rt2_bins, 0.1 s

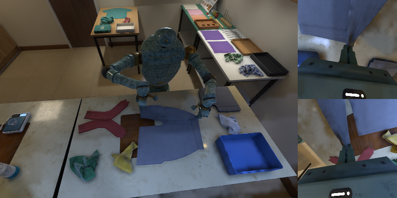R 556 -235 188, 0 -1 -100, 98 -22 0, 3. L 660 169 115, 0 0 -100, -98 22 0, 3. Base. Camera 1096 -286 981, -60 10 -79, 17 98 -1

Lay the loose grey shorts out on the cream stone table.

0 128 128 128 128 128 128 255 128 128 128 128 128 128 254 135 127 128
